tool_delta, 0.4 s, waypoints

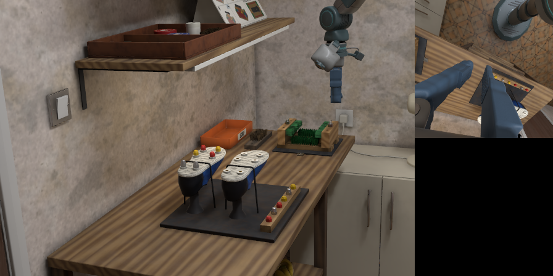R 380 448 1857, 0 100 -4, -24 -4 -97, 23. Camera 1557, -1 29 96, 100 5 0

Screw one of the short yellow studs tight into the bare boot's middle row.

R437570528498499507500
